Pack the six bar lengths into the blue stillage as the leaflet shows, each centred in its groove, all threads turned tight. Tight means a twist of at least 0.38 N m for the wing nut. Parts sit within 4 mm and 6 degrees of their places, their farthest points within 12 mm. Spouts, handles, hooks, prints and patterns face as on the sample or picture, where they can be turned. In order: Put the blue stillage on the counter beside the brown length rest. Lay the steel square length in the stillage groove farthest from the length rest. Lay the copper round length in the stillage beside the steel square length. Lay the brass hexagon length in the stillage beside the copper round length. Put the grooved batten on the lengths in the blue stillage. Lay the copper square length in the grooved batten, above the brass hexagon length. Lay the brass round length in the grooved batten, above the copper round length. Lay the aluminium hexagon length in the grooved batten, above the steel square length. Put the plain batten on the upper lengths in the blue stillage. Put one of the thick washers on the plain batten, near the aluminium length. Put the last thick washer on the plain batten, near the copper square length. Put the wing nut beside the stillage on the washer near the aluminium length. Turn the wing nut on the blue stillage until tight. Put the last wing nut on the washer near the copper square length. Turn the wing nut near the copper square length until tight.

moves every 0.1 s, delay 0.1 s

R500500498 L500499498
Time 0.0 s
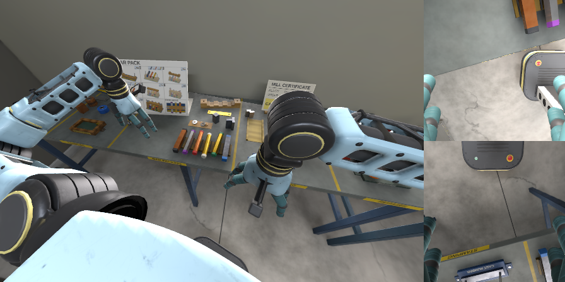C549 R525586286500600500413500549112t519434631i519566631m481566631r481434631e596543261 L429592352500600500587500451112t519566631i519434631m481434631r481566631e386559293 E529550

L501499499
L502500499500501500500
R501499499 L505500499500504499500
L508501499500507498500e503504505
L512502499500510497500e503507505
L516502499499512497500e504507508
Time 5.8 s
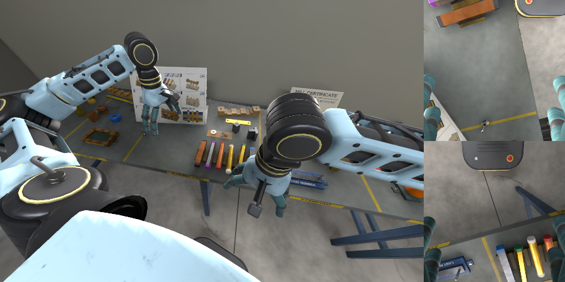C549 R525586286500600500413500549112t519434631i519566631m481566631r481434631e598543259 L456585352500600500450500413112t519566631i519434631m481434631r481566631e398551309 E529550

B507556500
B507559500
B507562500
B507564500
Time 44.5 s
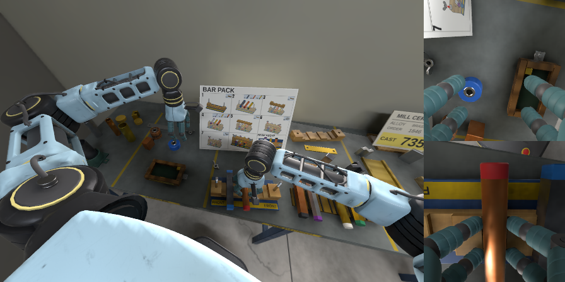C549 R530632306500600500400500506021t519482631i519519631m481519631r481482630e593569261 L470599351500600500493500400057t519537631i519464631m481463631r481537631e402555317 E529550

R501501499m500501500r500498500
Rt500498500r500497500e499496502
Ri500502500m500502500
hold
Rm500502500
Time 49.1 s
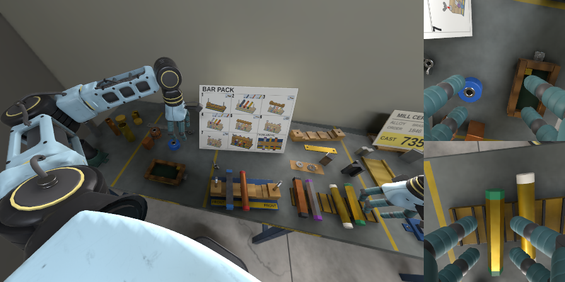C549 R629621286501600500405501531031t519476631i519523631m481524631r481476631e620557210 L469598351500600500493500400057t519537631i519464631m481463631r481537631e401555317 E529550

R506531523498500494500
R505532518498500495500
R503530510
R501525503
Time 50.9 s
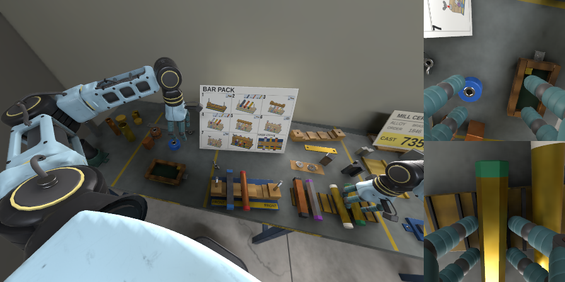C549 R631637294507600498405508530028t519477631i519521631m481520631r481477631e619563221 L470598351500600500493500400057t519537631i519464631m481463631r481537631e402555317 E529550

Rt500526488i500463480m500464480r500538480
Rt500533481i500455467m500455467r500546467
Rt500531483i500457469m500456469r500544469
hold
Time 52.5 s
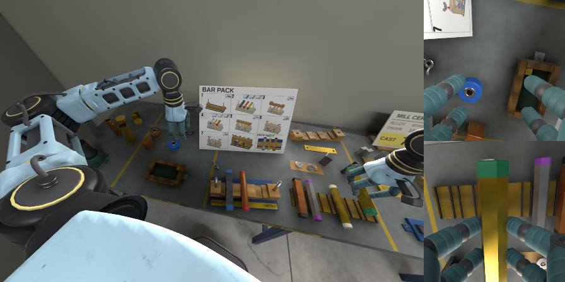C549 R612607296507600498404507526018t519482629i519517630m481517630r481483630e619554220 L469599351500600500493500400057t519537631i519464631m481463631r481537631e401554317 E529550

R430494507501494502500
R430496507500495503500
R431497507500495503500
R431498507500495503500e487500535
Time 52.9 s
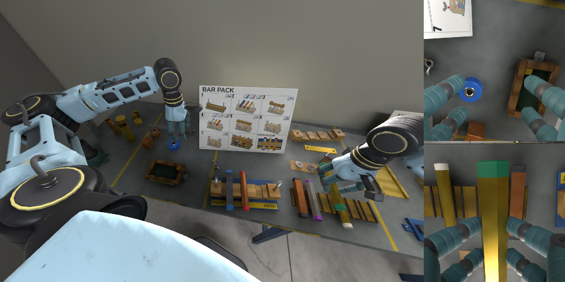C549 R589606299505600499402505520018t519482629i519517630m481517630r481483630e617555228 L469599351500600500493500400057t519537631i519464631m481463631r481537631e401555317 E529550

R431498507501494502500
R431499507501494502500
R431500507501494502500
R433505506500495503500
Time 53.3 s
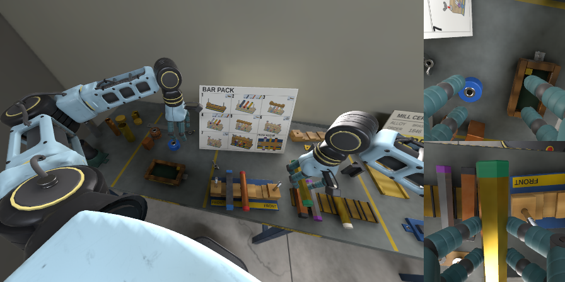C550 R567606302503600500401503513018t519482629i519517630m481517630r481483630e613555240 L469599351500600500493500400057t519537631i519464631m481463631r481537631e401555317 E529550

R437509506500495503500
R450515504
R466518502501497502500
R482514500
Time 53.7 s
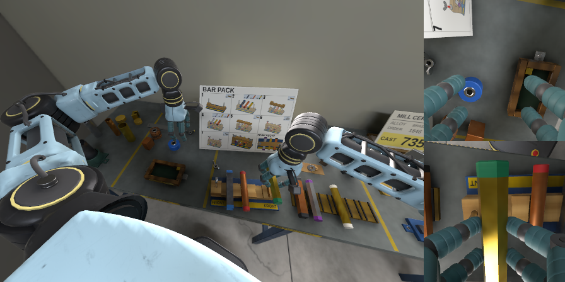C550 R548610305501600499400501508018t519482629i519517630m481517630r481483630e605558252 L469599351500600500493500400057t519537631i519464631m481463631r481537631e402554317 E529550

hold
hold
hold
Rt499528485
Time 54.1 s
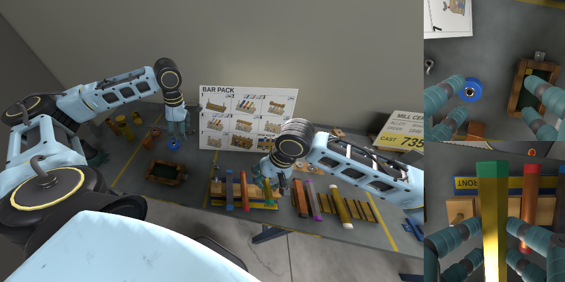C550 R544613305500600500400500507018t519482629i519517630m481517630r481483630e602560254 L469599351500600500493500400057t519537631i519464631m481463631r481537631e402555317 E529550

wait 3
R501498498
hold
R501498498
hold
hold
R500502498500500495500
R500507498499501489500
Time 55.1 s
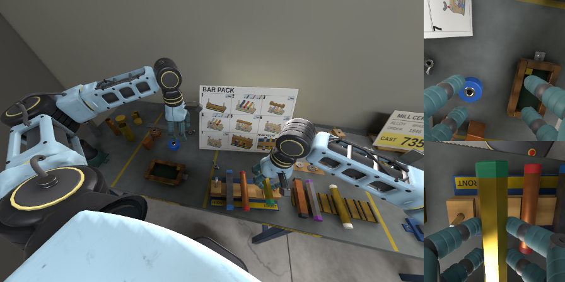C550 R545613305500600500400500507018t518482629i519516630m481517630r481483630e602560254 L469599351500600500493500400057t519537631i519464631m481463631r481537631e402555317 E529550

R499513499499501483500
R498517499499501480500
R498520499499501478500
R499523499499501480500e471501522
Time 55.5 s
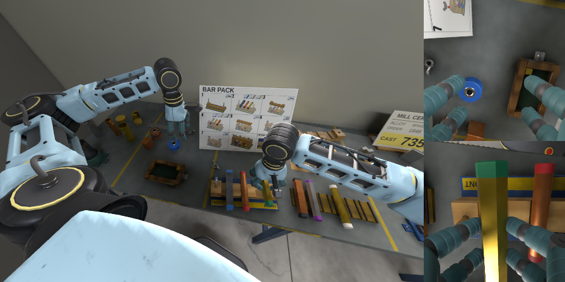C550 R545617305515599499402515508018t518482629i519516630m481517630r481483630e597560259 L469599351500600500493500400057t519537631i519464631m481463631r481537631e402555317 E529550

R499524499500501485500e477504516
R500525498e485507509
R500522498
R500519498t501522490i500466479m500465479r500534479
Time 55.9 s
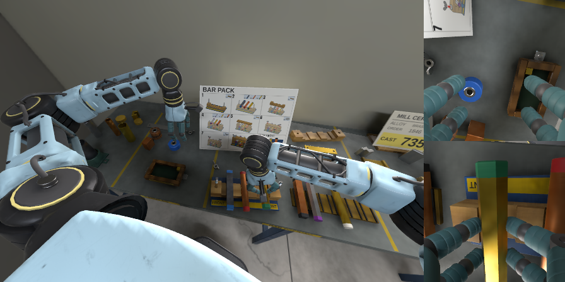C550 R545626305534594497406534509018t518482629i519516630m481517630r481483630e590561265 L470599351500600500493500400057t519537631i519464631m481463631r481537631e402555317 E529550

R500511498t500508497i500487495m500487495r500513495
R500505498t500499500i500501500m500501500r500499500
Rt499497500i500503500m500503500r500497500
Rt500496500i500504500m500504500r500496500
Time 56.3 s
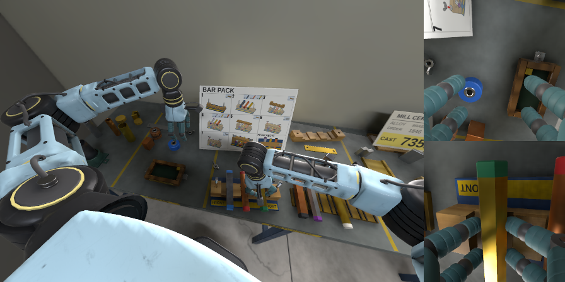C550 R545631305534594497407534509019t518481630i519517630m481518630r481482630e589563265 L469599351500600500493500400057t519537631i519464631m481463631r481537631e402555317 E529550

hold
Rt500499500i500503500m500503500
Ri500503501m500503501
Rt500501500i500504501m500504501
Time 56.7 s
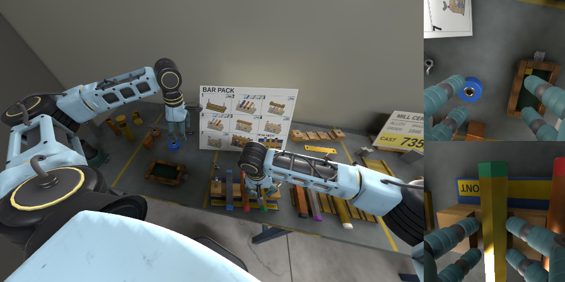C549 R545631305534594498407534509025t518478630i519519629m481520629r481478630e589563265 L470599351500600500493500400057t519537631i519464631m481463631r481537631e402555317 E529550

hold
R500500499i500504501m500504501
R499499499m500504501
Ri500504501m500504501
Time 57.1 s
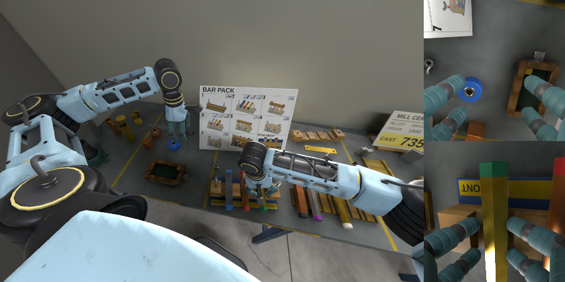C549 R545631305534594498407534509025t518478630i519520629m481520630r481478630e589563265 L470599351500600500493500400057t519537631i519464631m481463631r481537631e402555317 E529550

R498499499i500504501m500505501
R499499499
hold
hold
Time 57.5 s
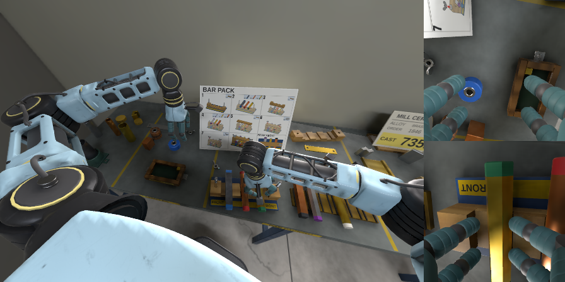C549 R544630305534594498406534509027t518479630i519522630m481523630r481478630e589563266 L470599351500600500493500400057t519537631i519464631m481463631r481537631e402555317 E529550

R500498498m500502500 L501501499
R500488498 L501507499
R501474499i500501500m500500501 L500514499
R504458499500500501500t500498500i500501500r500498500e508479498 L500513498
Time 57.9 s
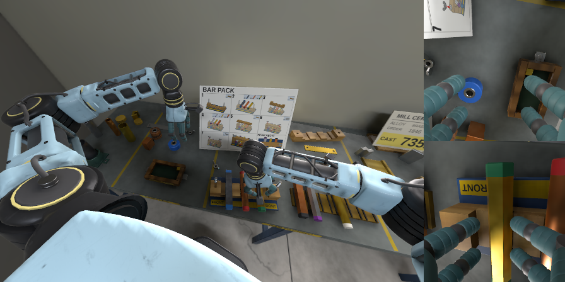C550 R544629305534594498406534509029t518479630i519523630m481525630r481478630e589563266 L470600351500600500493500400057t519537631i519464631m481463631r481537631e402555317 E529550

R510447499500500503500t500497501m500500501r500497500e513465495
R523445499500500507500t500497501i500501500e526463484
R538451500500500511500t500498501m500501500e537470471 Le500498501
R552463500501500516500i500501501e546483457
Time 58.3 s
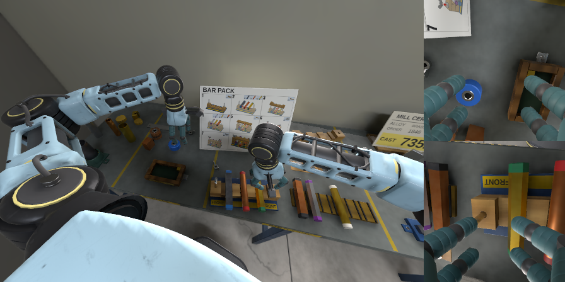C550 R548613305530595498405530509032t518476630i519524630m481525631r481475631e594554264 L470604351500600500493500400057t519537631i519464631m481463631r481537631e402555316 E529550

R561475497501500518500
R564483489501500517500t500499500
R563488479501500514500
R559490469501500510500
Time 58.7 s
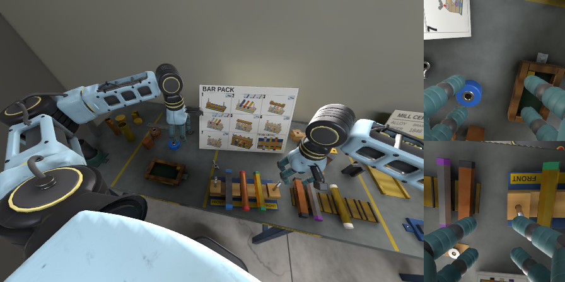C550 R567603304510599499401510509034t518475631i519525631m481525631r481475631e608549247 L469602351500600500493500400057t519537631i519464631m481463631r481537631e401554317 E529550

R554490461500500508500
R549491455500500505500
R543491454e514498439
R534493458e508497449
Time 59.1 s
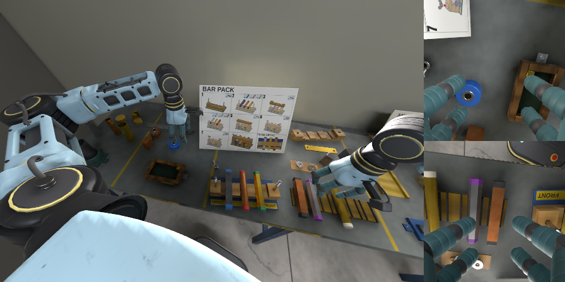C549 R585600291501600501400501509035t518474631i519525631m481525631r481475631e618550225 L469602351500600500493500400057t519537631i519464631m481463631r481537631e401554317 E529550

R525495466e504496460
R515497479499501500500
hold
hold
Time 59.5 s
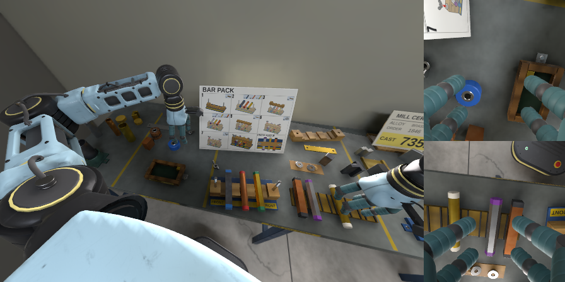C549 R593599281500600501400500510035t518474631i519525631m481525631r481475631e620550210 L469603351500600500493500400057t519537631i519464631m481463631r481537631e401555317 E529550

hold
hold
hold
hold
hold
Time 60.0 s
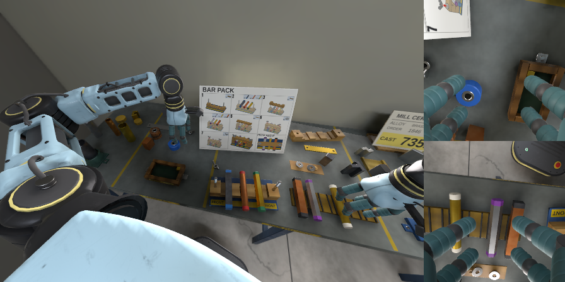C549 R593599281500600500400500510035t518474631i519525631m481525631r481475631e620550209 L469603351500600500493500400057t519537631i519464631m481463631r481537631e401554317 E529550

R499500499 L501499499
hold
hold
hold
hold
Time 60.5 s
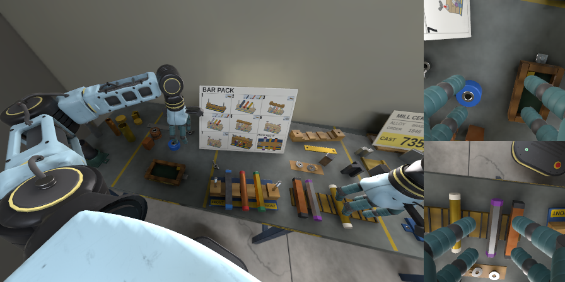C549 R593599281500600500401500510035t518474631i519525631m481525631r481475631e620550209 L470603351500600500493500400057t519537631i519464631m481463631r481537631e401555317 E529550

B501496500
B503488499
B504478499
L504499497 B506468498
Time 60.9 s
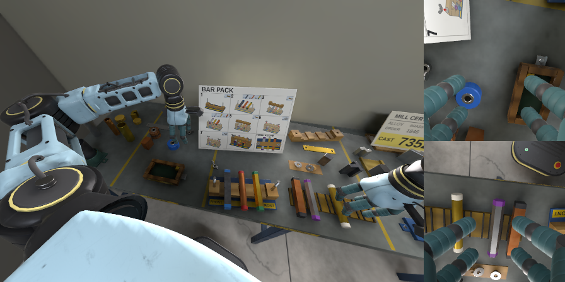C550 R593599281501600500400501510035t518474631i519525631m481525631r481475631e621550209 L470603351501600500493500400057t519537631i519464631m481463631r481537631e402555317 E529550

B508460498
B510452498
B511446498
B512440497
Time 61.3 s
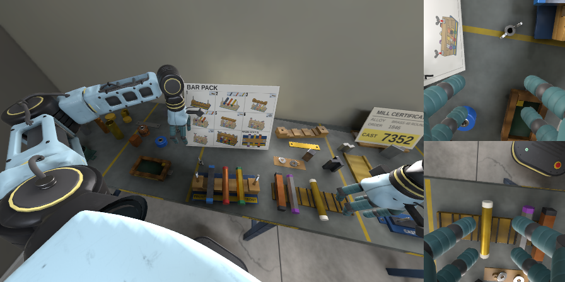C549 R593599281500600500401500510035t518474631i519525631m481525631r481475631e618550210 L470603351500600500493500400057t519537631i519464631m481463631r481537631e399555318 E529550

B512436496
B513432496
B514430496
B515429497
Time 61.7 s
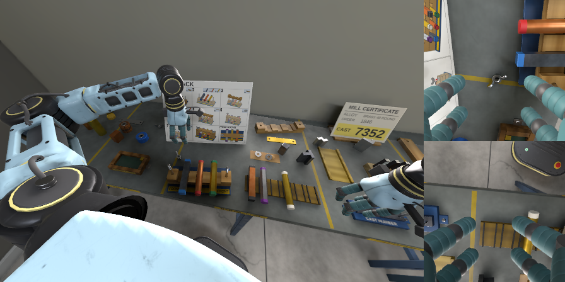C549 R593599281500600500401500510035t518474631i519525631m481525631r481475631e617550211 L470603351500600500493500400057t519537631i519464631m481463631r481537631e398555318 E529550

B514429497
B514430497
B513433496
B513437496
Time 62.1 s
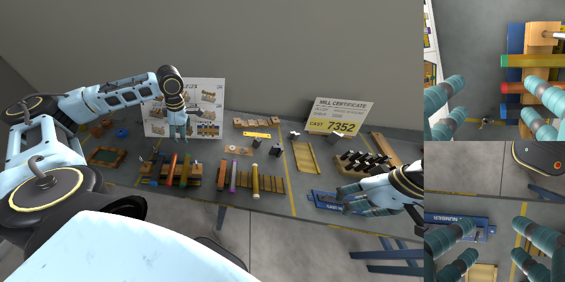C549 R593599281500600500400500510035t518474631i519525631m481525631r481475631e617550211 L470603351500600500493500400057t519537631i519464631m481463631r481537631e397555318 E529550

B511442497
B510448498
B509455498
B508463498
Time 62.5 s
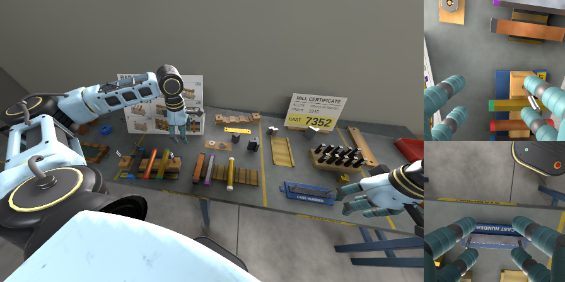C549 R593599281500600500400500510035t518474631i519525631m481525631r481475631e617550211 L469603351500600500493500400057t519537631i519464631m481463631r481537631e398555318 E529550

B506472498
B504481499
B502490499
B504495496
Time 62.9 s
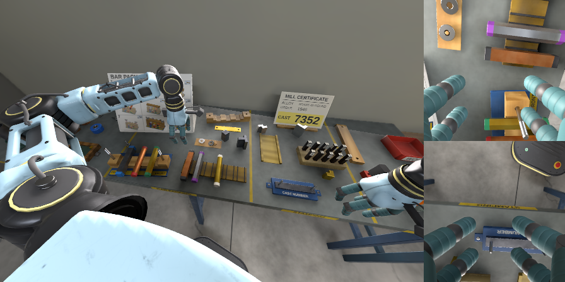C549 R592599281500600500400500510035t518474631i519525631m481525631r481475631e619550210 L469603351500600500493500400057t519537631i519464631m481463631r481537631e399554317 E529550

B512495487
B524489475
B535483462
B544478452
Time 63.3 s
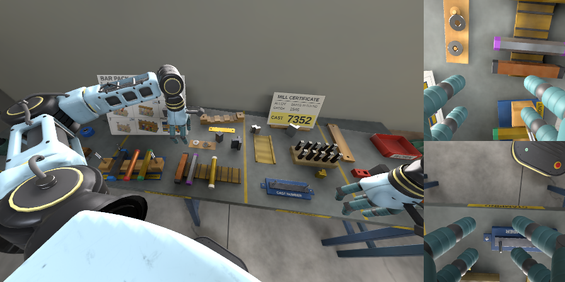C549 R594598281501600500401501510035t518474631i519525631m481525631r481475631e622550211 L471603352501600500493500400057t519537631i519464631m481463631r481537631e401555316 E529550

B550475446
B553473444
B551474445
B547477449
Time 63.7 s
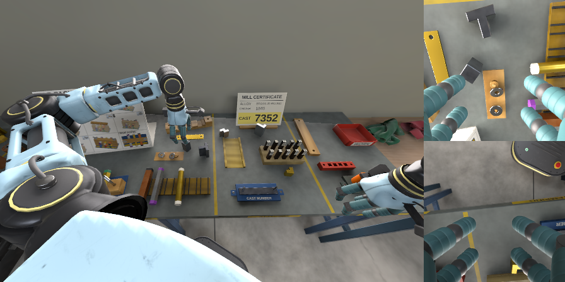C550 R593599281500600500401500510035t518474631i519525631m481525631r481475631e618550210 L470603351500600500493500400057t519537631i519464631m481463631r481537631e397555313 E529550

B539481457
B529485468
B517491481
hold
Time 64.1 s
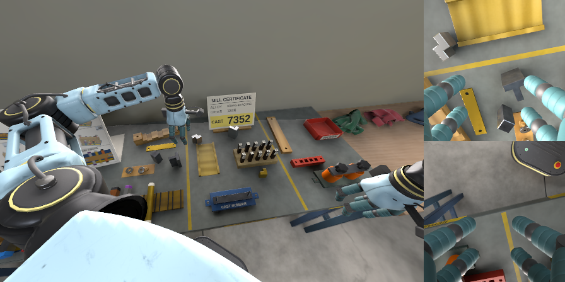C550 R592599280500600500401500510035t518474631i519525631m481525631r481475631e618550208 L469603350500600500493500400057t519537631i519464631m481463631r481537631e398554314 E529550

hold
hold
hold
hold
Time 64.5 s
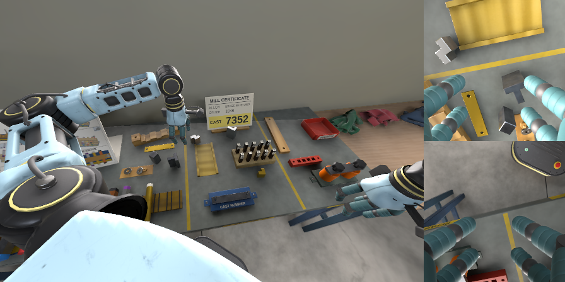C549 R593599281501600500401501510035t518474631i519525631m481525631r481475631e621550210 L470603351500600500493500400057t519537631i519464631m481463631r481537631e402554317 E529550

hold
hold
hold
hold
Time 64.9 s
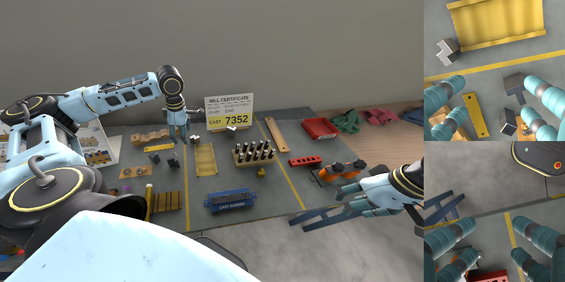C549 R593599281500600500400500510035t518474631i519525631m481525631r481475631e620550209 L470603351500600500493500400057t519537631i519464631m481463631r481537631e401555317 E529550

hold
hold
L498489501
L494480503500498500500
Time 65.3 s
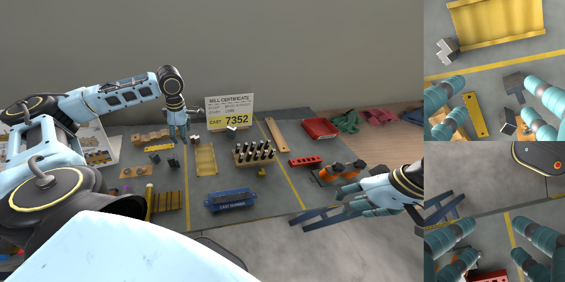C549 R593599281500600500400500510035t518474631i519525631m481525631r481475631e620550209 L470603351500600500493500400057t519537631i519464631m481463631r481537631e401555317 E529550

L480482514500494500500
L466492525500489500500
L455502535500486500500
L450508539500485500500
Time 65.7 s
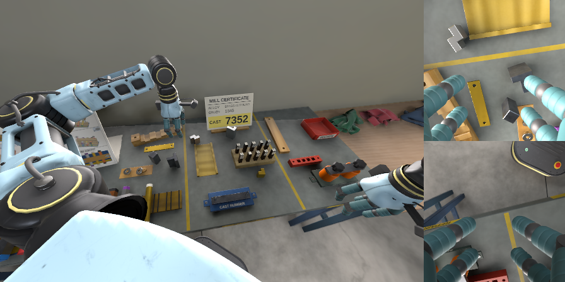C549 R593599281500600500400500510035t518474631i519525631m481525631r481475631e620550210 L463598357500600500500500400057t519537631i519464631m481463631r481537631e400553316 E529550

L449512539500485501500
L449514539501485501500
L449516538501485501500
L450519537501485501500
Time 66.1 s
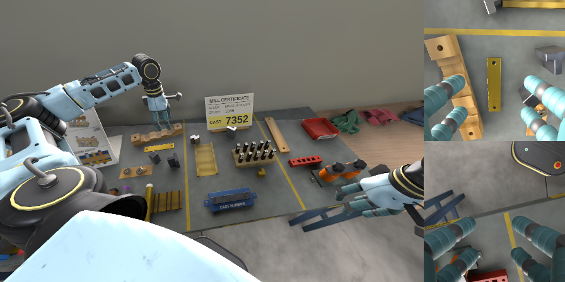C549 R593599281500600500400500510035t518474631i519525631m481525631r481475631e620550209 L447602370500600499518499402057t519537631i519464631m481463631r481537631e397553312 E529550

L453525535501486501500
L459530531501487501500
L470532523501491500500
L481529514501494501500
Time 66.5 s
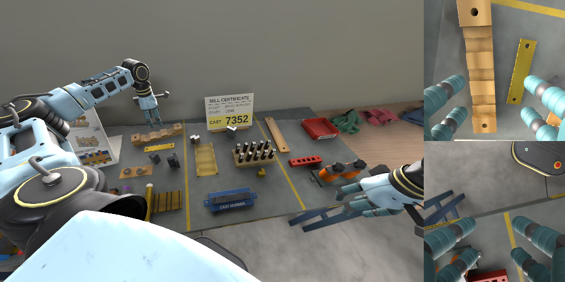C549 R593599281500600500400500510035t518474631i519525631m481525631r481475631e620550209 L432611382500600499533499406057t519537631i519464631m481463631r481537631e398554313 E529550

L491520506
hold
L499503499
hold
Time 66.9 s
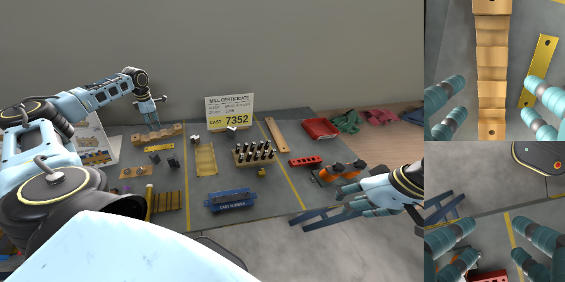C549 R593599281500600500400500510035t518474631i519525631m481525631r481475631e620550209 L428617385500600500536500407057t519537631i519464631m481463631r481537631e399556314 E529550

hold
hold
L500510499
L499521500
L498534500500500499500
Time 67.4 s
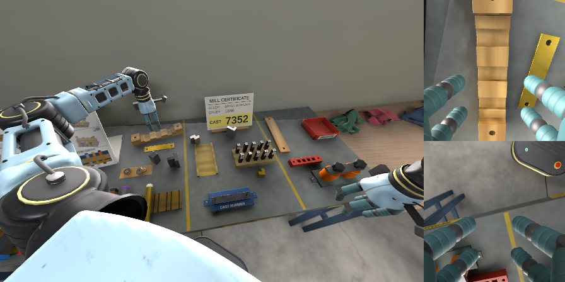C549 R593599281500600500400500510035t518474631i519525631m481525631r481475631e620550209 L428618385499600500536500407057t519537631i519464631m481463631r481537631e399556314 E529550

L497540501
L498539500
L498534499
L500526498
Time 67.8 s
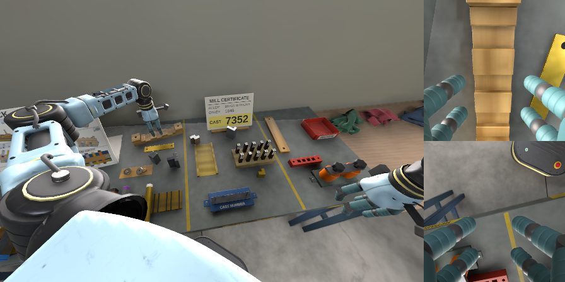C549 R593599281500600500400500510035t518474631i519525631m481525631r481475631e620550209 L428630385500600499536499407057t519537631i519464631m481463631r481537631e400559315 E529550

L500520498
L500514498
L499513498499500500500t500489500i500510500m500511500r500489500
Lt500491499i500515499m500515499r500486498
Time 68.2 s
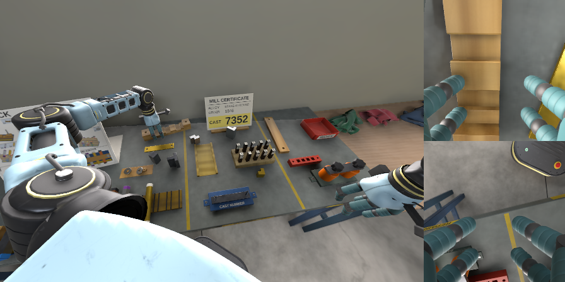C549 R593599281500600500400500510035t518474631i519525631m481525631r481475631e620550211 L427635387500600502536502407058t519537631i519463631m481462630r481537631e400561317 E529550

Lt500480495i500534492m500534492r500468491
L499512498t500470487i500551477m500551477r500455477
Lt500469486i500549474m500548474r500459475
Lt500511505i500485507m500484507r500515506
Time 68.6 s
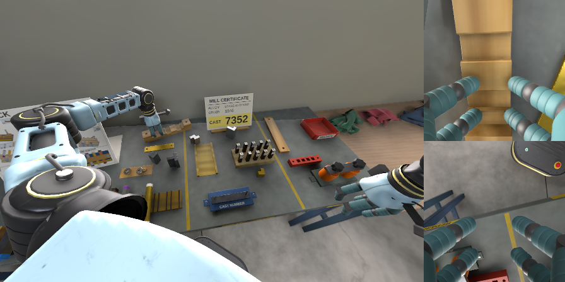C549 R593599281500600500400500510035t518474631i519525631m481525631r481475631e620550211 L427636386499600503537503407011t519515626i519488625m481490625r481512626e400561317 E529550

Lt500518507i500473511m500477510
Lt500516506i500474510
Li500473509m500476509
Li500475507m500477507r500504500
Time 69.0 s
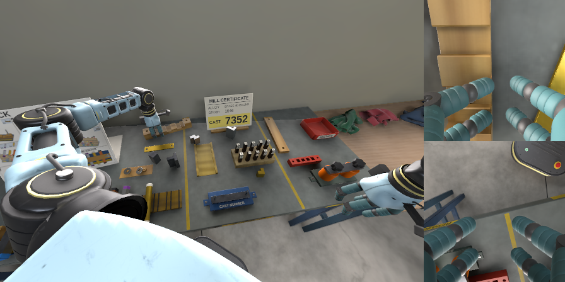C549 R593599282500600500400500510035t518474631i519525631m481525631r481475631e620550211 L427636386500600501537501407019t519525631i519490625m481488625r481523631e401561318 E529550

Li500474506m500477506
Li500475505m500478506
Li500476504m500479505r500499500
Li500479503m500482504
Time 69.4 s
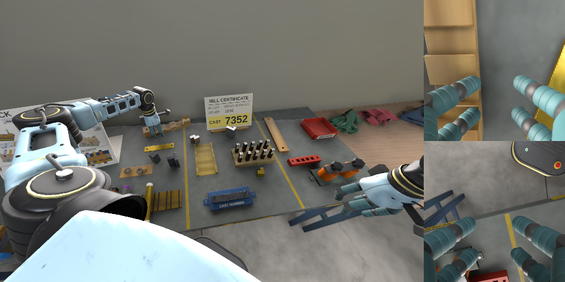C549 R593599282500600500400500510035t518474631i519525631m481525631r481475631e620550212 L427635387499600502537502407033t519526631i519477630m481476630r481527631e400561318 E529550

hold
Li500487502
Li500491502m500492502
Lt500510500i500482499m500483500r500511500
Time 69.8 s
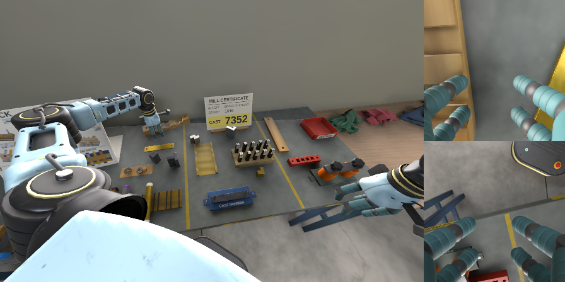C549 R593599282500600500400500510035t518474631i519525631m481525631r481475631e619550212 L427635387499600504537504407045t519526631i519466632m481466632r481526631e400560318 E529550

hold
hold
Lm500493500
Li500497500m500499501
